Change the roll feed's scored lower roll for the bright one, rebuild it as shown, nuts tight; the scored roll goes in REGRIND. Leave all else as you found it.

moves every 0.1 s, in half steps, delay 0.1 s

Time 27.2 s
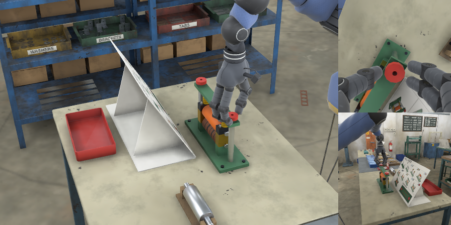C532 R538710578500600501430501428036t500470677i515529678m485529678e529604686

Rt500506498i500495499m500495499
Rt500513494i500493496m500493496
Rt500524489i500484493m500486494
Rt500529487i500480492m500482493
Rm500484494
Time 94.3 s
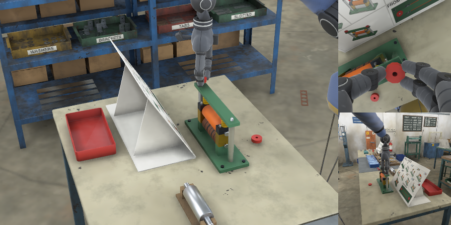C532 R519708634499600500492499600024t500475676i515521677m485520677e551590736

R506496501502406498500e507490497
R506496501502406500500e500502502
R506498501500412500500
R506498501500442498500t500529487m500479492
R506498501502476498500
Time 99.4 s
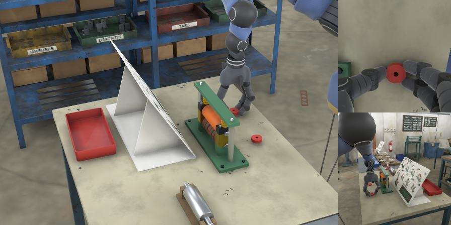C532 R548751650499600501594501533027t500474676i515524677m485524678e533626749

Rt500494500i500506500m500507500
Rt500493500i500507500m500508500
Rt500496500i500505500m500508500
Rm500507500
hold
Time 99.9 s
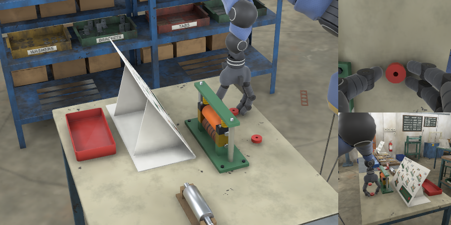C532 R548751650499600501594501533042t500467676i515531678m485532678e533626749

hold
Rt500500501
Rm500500501
hold
Rm500499501
R502494498t500496500i500504501m500503501
R502482498
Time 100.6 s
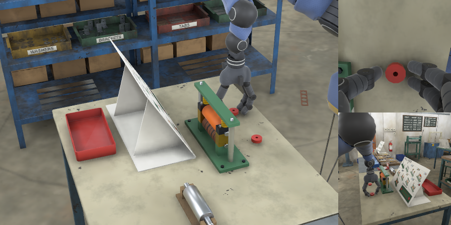C532 R548750650499600501594501533047t500465677i515533678m485535679e533626749

R502462498m500502500
R504438501i500501500m500500499
R502418498m500499499e533466528
R501406494e536458522
R497402487e532456513
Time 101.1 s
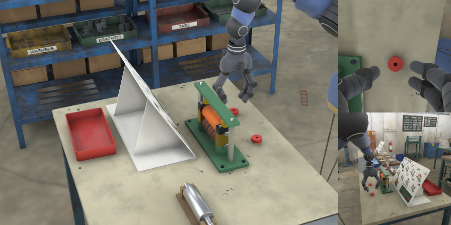C532 R548730649499600500595501533050t500463677i515535678m485536678e540618754

R493402478e527456500
R489404469e523454489
R486406462e521452480
R481408455e517452471
R479418448e511454461
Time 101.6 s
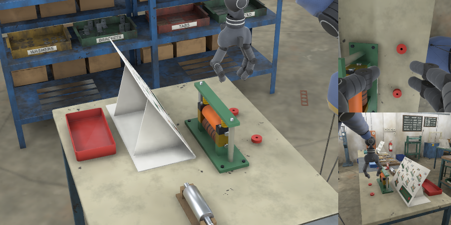C532 R544707641499600500595501533050t500463677i515535678m485536678e547603749

R479432446e508456457
R481450449e514452456
R479468448e515454452
R474482435e499468440
R469494421e482484426
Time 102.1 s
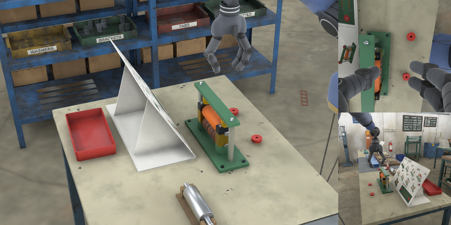C532 R537695623499600501594500533050t500463677i515535678m485536678e550590733

R464506414e473492420
R465522420e468504425
R475548439e462520440
R486566462e455542463
R494568482e454552486
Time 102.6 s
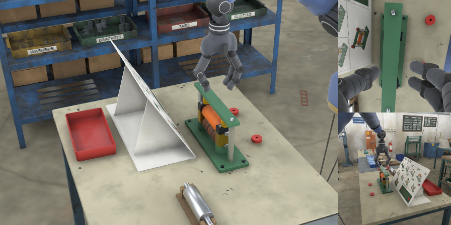C532 R529707607499600502595500533050t500463677i515535678m485536678e541592713

R501560496
R504540499
R504520499
R504506499
hold
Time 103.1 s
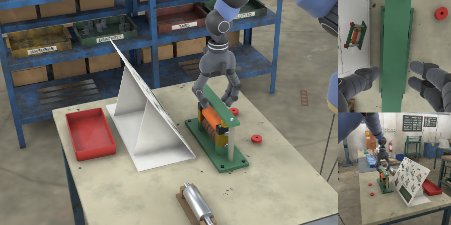C532 R529716606499600501594501533050t500463677i515535678m485536678e536598712

hold
Rt500503500i500497500m500498500
Rt500512500i500488500m500489500
Rt500513500i500487500m500488500
Rt500513500i500487500m500488500
Rt500499499i500498500m500495500
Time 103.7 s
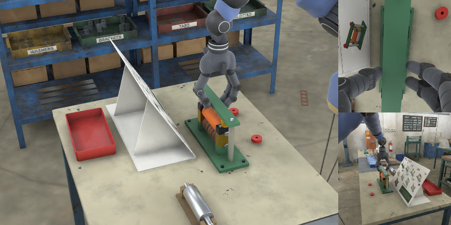C532 R529715606499600501594501533032t500471678i515526679m485526678e536598712

Rt500511496i500492497m500494498
Rt500523491i500483494m500486495
Rt500534485i500476490m500479491
Rt500534485i500476490m500478491
R504486499i500475490
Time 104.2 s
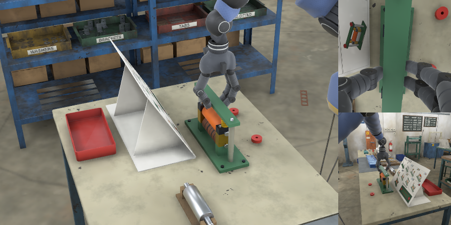C532 R529716606499600501594501533030t500472677i515524678m485524678e536599712

R504470501
R504450501
R508434502e522476513
R522446513e520480521
R537474527e513494534
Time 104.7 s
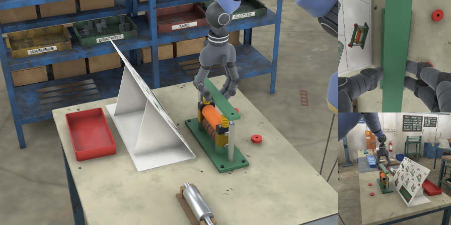C532 R531705608499600500594501533030t500473677i515524678m485525678e540594716

R554512543e502512544
R564538551e495524548
R566558552e488532542
R563568547e484538533
R558576544e478542524
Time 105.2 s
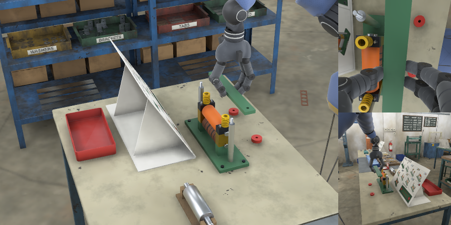C532 R545716620498600500594502533030t500473677i515524678m485525678e538600726

R553580539e474544517
R542582530e470546506
R530582523e468548497
R520562513e474540496
R511538507e482528498
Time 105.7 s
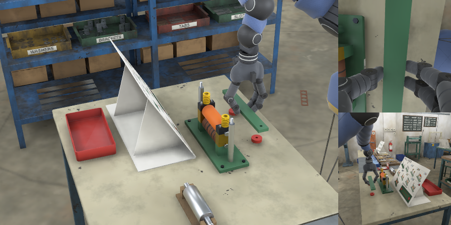C532 R556740629499600501594501533029t500473677i515525678m485525678e530611724

R506514501e491516504
Re498508508
R502492498
hold
hold
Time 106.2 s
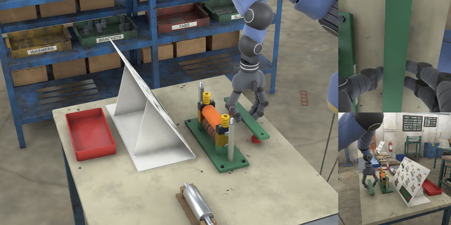C532 R556745629499600501594501533029t500473677i515524678m485525678e529613723

hold
R502504498
R500514498
R500514498e492514498
R502510498e494510501
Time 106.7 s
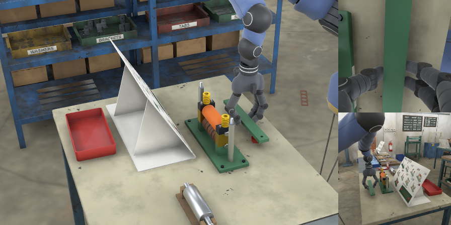C532 R556748629499600501594501533029t500473677i515524678m485525678e528615722

Re497508503
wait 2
R502498498t500525490i500481493m500483494
Rt500509497i500493498m500494498
Rt500499500i500501500m500501500
Rt500498500i500502500m500502500
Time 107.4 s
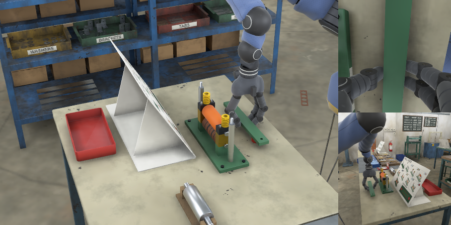C532 R556749629499600501594501533033t500471677i515526679m485526678e527616721

Rt500497500i500503500m500503500
Rt500496500i500504500m500504500
Rt500493500i500508500m500507500
Rt500496500i500506500m500505500
hold
Rm500501500
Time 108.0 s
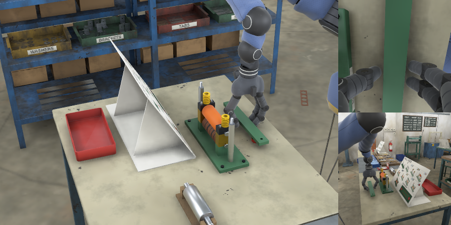C532 R556749629499600501594501533047t500464677i515534679m485533678e527616721

hold
hold
R502486498t500502499i500498499m500499500
R502470500t500509498i500492498m500494499e512488519
R502446500t500504500i500496500m500497500e522474528
R498428498t500507499i500494499m500494499e529466533
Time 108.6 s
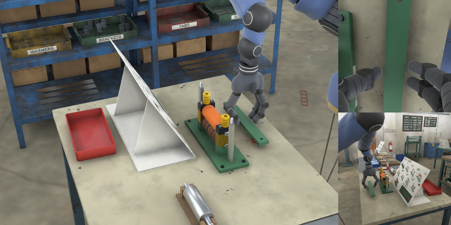C532 R556743629499600500594501533037t500470676i515529677m485530678e530612724

R485414495t500517495i500487497m500486497e534464538
R471410493t500499500i500500501m500499500e534468538
R459414493t500494502i500504501m500503501e529472533
R449418491e525476524
R441422489e521478515
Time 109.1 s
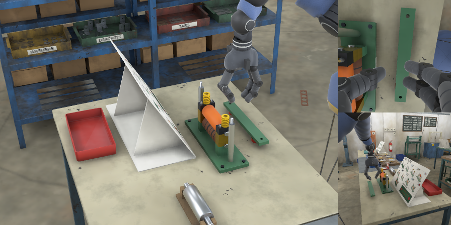C532 R546720627499600500594501533035t500471676i515528678m485528678e539603732

R435430487e517480506
R425448485e507488495
R420470484500502500500e497498487
R429496486
R447516490
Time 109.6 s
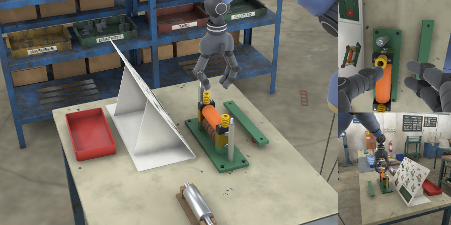C532 R526709624500600500595500532037t500470677i515529678m485528678e540600731

R473536494
R495544497
R502536498
R504522499e492510498
R504510501
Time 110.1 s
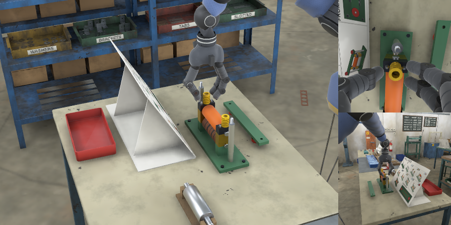C532 R522719623500600500595500532037t500470677i515529678m485528678e536604729

hold
hold
hold
Rt500505500i500496500m500496500
hold
Rt500505500i500496500m500496500
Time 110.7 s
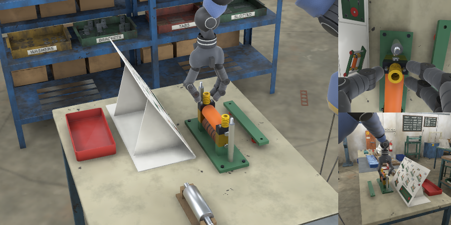C532 R522719623499600500595501532031t500473677i515527678m485526678e536604729

Rt500505500i500496500m500496500
Rt500505500i500496500m500496500
Rt500505500i500496500m500496500
Rt500505500i500496500m500496500
Rt500501500i500496500m500496500
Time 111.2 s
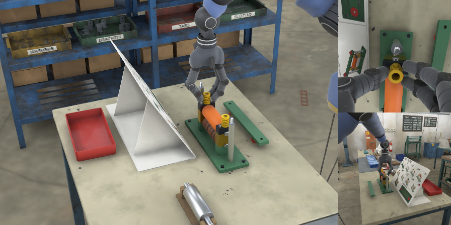C532 R522719623499600500595501532019t500480677i515521678m485520678e536604729

Ri500496500m500496500
Ri500496500m500496500
Ri500496500m500496500
Ri500495500m500495500
Rt500503499i500499500m500499500
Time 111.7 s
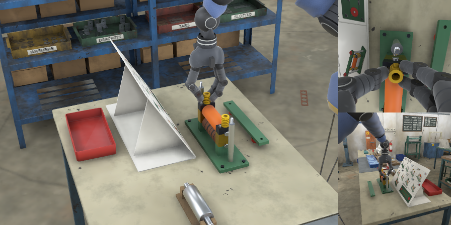C532 R522719623499600500595501532015t500479677i515516678m485516678e536604729

Rt500507498i500498499m500498499
Rt500511497i500496498m500496498
Rt500510496i500494497m500494497
R504490499i500493497m500492497
R504480499t500509497
